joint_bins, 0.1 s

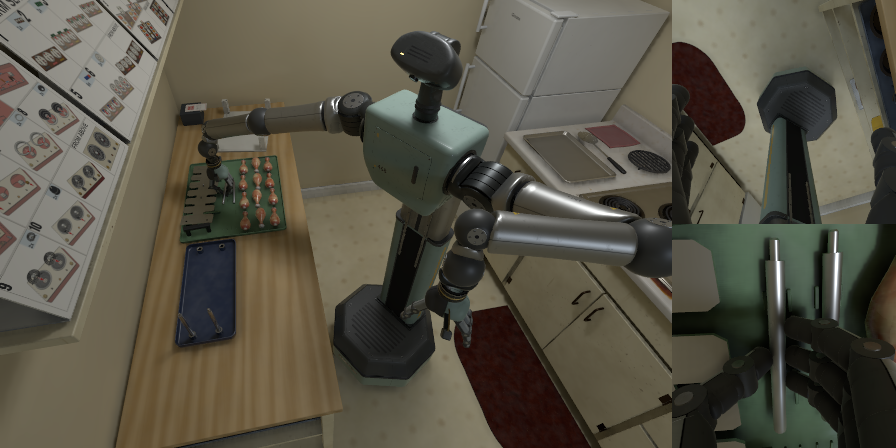R joints 71 52 145 25 62 33 32, 365 -751 23, -7 4 -100, -85 52 8, 7, tips 0 -17 144, 23 9 146, 0 8 146, -23 6 146. L joints 156 67 -140 138 -84 24 -90, 354 340 332, 0 0 -100, 48 -88 -1, 126, tips 0 76 145, 23 -74 147, 0 -74 147, -23 -74 147. Torso joints 869. Base. Camera 800 462 1106, -46 -49 -74, -74 67 1

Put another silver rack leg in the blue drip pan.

131 126 120 131 131 123 130 0 128 128 128 128 128 128 128 128 128 128 128 128 128 128 128 128 128 128 128 255 128 128 128 128 128 128 128 128 128 128 128 128 128 128 128 128
